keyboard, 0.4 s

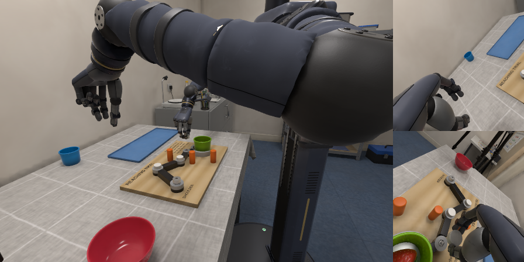R -58 322 889, 0 100 0, -39 0 -92, 24, tips 16 25 124, 24 64 125, 6 64 125, -10 43 56, -22 42 51. L -211 110 439, -11 99 9, 78 14 -62, 35, tips 15 -21 125, 24 -72 126, 6 -72 126, -10 -40 66, -21 -39 60. Base. Camera 1185, -1 32 95, 100 2 0

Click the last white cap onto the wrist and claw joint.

R> a2 f48 s1 x14
